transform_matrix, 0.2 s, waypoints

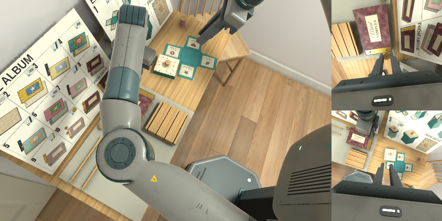R 521 -221 265, 34 1 -94, 25 -97 8, 20. L 676 -79 78, 0 0 -100, 100 8 0, 23. Base. Camera 433 277 732, 11 -42 -90, -86 -50 13
right matrix: 0.907 0.248 0.339 0.521 0.259 -0.966 0.012 -0.221 0.331 0.077 -0.941 0.265; gripper: 0.020
left matrix: -0.083 0.997 -0.005 0.676 0.997 0.083 0.004 -0.079 0.004 -0.004 -1.000 0.078; gripper: 0.023
base: 0.000 0.000 0.000

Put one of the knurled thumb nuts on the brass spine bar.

right matrix: 0.907 0.250 0.339 0.521 0.258 -0.966 0.022 -0.221 0.333 0.068 -0.940 0.265
left matrix: -0.091 0.996 -0.004 0.676 0.996 0.091 0.004 -0.079 0.004 -0.004 -1.000 0.070; gripper: 0.000
base: 0.000 -0.001 0.000
